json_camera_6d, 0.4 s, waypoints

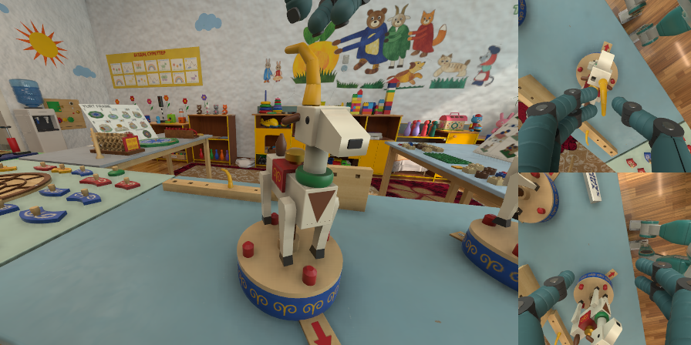R 204 -60 71, 0 94 33, -43 30 -85, 71, tips 0 -44 146, 12 43 147, -12 44 147. L 43 -129 138, -1 94 35, -83 19 -52, 16, tips 0 17 146, 12 -16 147, -12 -16 147. Base. Head 25 19. Camera 239, 0 -94 -33
{"right": {"position": [0.204, -0.060, 0.071], "rotation": [0.904, 0.140, -0.404, -0.427, 0.302, -0.852], "gripper": 0.071, "thumb": [0.000, -0.044, 0.146], "index": [0.012, 0.043, 0.147], "middle": [-0.012, 0.044, 0.147]}, "left": {"position": [0.043, -0.129, 0.138], "rotation": [0.551, 0.301, -0.778, -0.835, 0.186, -0.519], "gripper": 0.016, "thumb": [0.000, 0.017, 0.146], "index": [0.012, -0.016, 0.147], "middle": [-0.012, -0.016, 0.147]}, "base": [0.000, 0.000, 0.000], "head": [0.436, 0.336]}

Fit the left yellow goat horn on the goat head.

{"right": {"position": [0.204, -0.060, 0.071], "rotation": [0.904, 0.140, -0.404, -0.427, 0.303, -0.852], "gripper": 0.071, "thumb": [0.000, -0.045, 0.146], "index": [0.012, 0.044, 0.147], "middle": [-0.012, 0.044, 0.147]}, "left": {"position": [0.025, -0.157, 0.173], "rotation": [0.917, 0.157, -0.366, -0.398, 0.306, -0.865], "gripper": 0.017, "thumb": [0.000, 0.017, 0.146], "index": [0.012, -0.016, 0.147], "middle": [-0.012, -0.016, 0.147]}, "base": [0.000, 0.000, 0.000], "head": [0.436, 0.336]}
